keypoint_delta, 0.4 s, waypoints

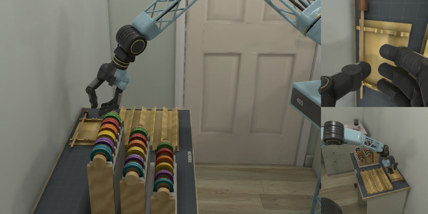R -222 633 1291, -45 89 2, 89 45 -2, 10, tips 0 -17 174, 30 16 177, 0 16 177, -30 15 177. Base. Camera 727, 0 44 90, 100 0 0

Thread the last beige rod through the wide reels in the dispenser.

R448536501494497503503501502t500497502i500503501m500502501r500503501 B500500500
